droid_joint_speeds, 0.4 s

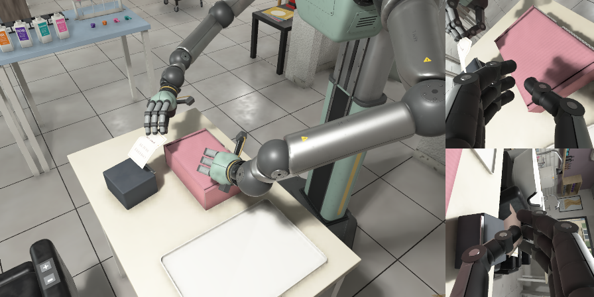R joints 39 27 -63 78 -15 12 50, 647 65 172, 44 87 -21, 22 12 97, 0, tips 0 -7 144, 23 6 146, 0 8 147, -23 4 146. L joints 53 64 -74 86 -43 37 82, 532 245 163, 12 -83 -55, -81 23 -54, 11, tips 0 15 145, 23 -13 146, 0 -13 147, -23 -13 146. Torso joints 846. Base. Camera 735 883 805, -26 -71 -66, -94 34 0

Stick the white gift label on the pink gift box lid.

[-0.47, 0.15, 0.00, 0.82, 0.35, -0.64, -0.08, 1.00, 0.000, 0.000, 0.000, 0.000, 0.000, 0.000, 0.000, 0.000, 0.000, 0.000, 0.000, 0.000, 0.00, 0.00, 0.00, -0.01, 0.00, 0.00, 0.00, 0.91, 0.000, 0.000, 0.000, 0.000, 0.000, 0.000, 0.000, 0.000, 0.000, 0.000, 0.000, 0.000, 0.000, 0.000, 0.000, 0.000]
